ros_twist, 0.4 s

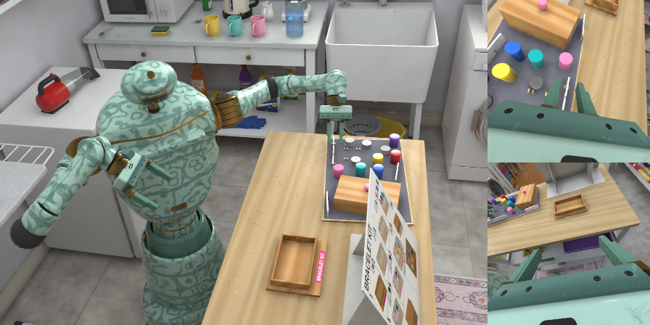R 397 -98 1102, 46 64 -62, 80 -60 -3, 110. L 277 555 962, 57 -37 -73, -54 -84 0, 28. Base. Camera 1511 -268 2013, -74 28 -61, 42 91 -8

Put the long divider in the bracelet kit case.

right_twist: {linear: {x: 0.000, y: 0.000, z: 0.000}, angular: {x: 0.00, y: 0.00, z: 0.00}}
right_gripper: {position: 0.110}
left_twist: {linear: {x: 0.002, y: -0.012, z: -0.083}, angular: {x: 0.01, y: -0.03, z: -0.04}}
left_gripper: {position: 0.013}
cmd_vel: {linear: {x: 0.000, y: 0.000}, angular: {z: 0.000}}
